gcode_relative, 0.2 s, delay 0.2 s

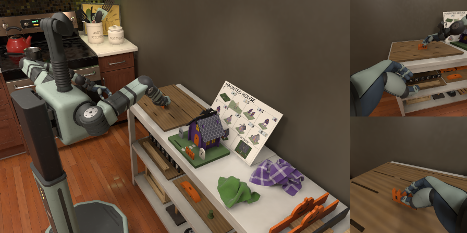R 672 55 48, 16 69 -70, 98 -21 1, 1, tips 13 35 104, 19 49 105, 4 49 104, -10 55 102. L 403 271 81, 0 -71 -70, -100 0 0, 26, tips 13 -20 104, 18 -58 105, 4 -59 105, -10 -59 102. Base. Camera -355 -1117 943, 59 60 -54, 72 -69 3

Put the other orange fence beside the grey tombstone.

T1 G91 G1 X-18.2 Y-31.1 Z15.0 A0.1 B-2.6 C0.2 S0.0
T2 G91 G1 X0.1 Y0.3 Z-0.1 A0.0 B0.0 C0.0 S26.1
